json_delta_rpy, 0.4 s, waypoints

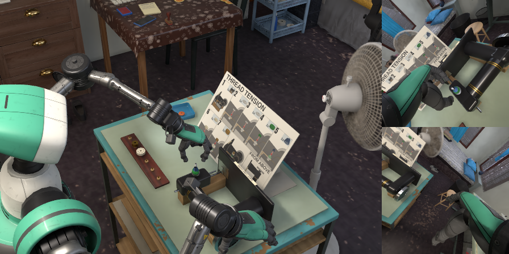R 407 -437 350, 0 0 -100, 100 0 0, 96, tips 15 -12 123, 21 106 124, 4 106 125, -13 107 122, -28 104 102. L 539 2 191, 0 0 -100, -94 34 0, 42, tips 15 -19 124, 24 -75 126, 6 -76 126, -10 -40 66, -21 -39 59. Base. Camera -6 -906 1222, 38 66 -65, 87 -50 0

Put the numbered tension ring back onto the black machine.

{"right": {"position": {"x": 0.1, "y": 0.5, "z": 0.1}}, "left": {"position": {"x": -40.4, "y": 139.4, "z": -16.9}, "rotation": {"roll": 0.0, "pitch": 0.1, "yaw": -0.1}, "thumb": {"thumb_x": 0.1, "thumb_y": 0.3, "thumb_z": 0.0}, "index": {"index_x": 0.0, "index_y": -0.1, "index_z": 0.0}, "middle": {"middle_x": 0.0, "middle_y": -0.1, "middle_z": 0.0}, "ring": {"ring_x": -0.1, "ring_y": 0.1, "ring_z": -0.6}, "little": {"little_x": -0.5, "little_y": 0.0, "little_z": -0.4}}, "base": {"forward": -0.1, "left": 0.0, "turn_left": 0.0}}
